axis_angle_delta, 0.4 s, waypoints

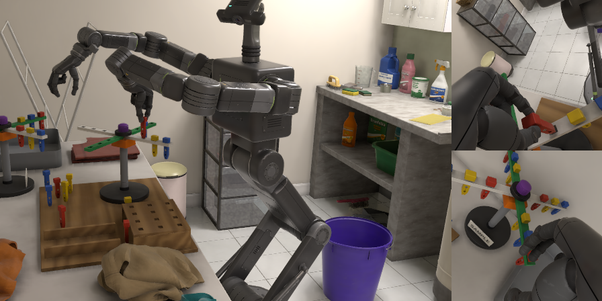R 528 -435 1124, 0 0 -100, 100 0 0, 44, tips 15 18 124, 24 76 126, 6 76 125, -10 40 66, -22 39 60. L 378 -57 1103, 0 -2 -100, 81 58 -1, 3, tips 15 -33 124, 17 -59 126, 6 -45 63, -10 -42 56, -22 -41 51. Base. Camera 1043 1523 1542, -51 -81 -30, -85 52 4

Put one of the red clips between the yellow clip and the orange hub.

right position: 0.0 -0.1 0.0; gripper: 4.4; thumb: 0.0 -0.1 0.1; index: 0.0 0.1 0.0; middle: 0.0 0.0 0.0; little: 0.0 0.0 0.0
left position: 0.0 -0.1 -3.4; rotation: -0.10 -0.51 -0.85 0.1; gripper: 0.0; thumb: 0.3 -1.7 -0.6; index: 0.2 1.7 -0.6; middle: 0.0 0.0 0.0; ring: 0.0 -0.1 -0.1; little: 0.0 0.0 0.0
base: 0.0 0.0 0.0
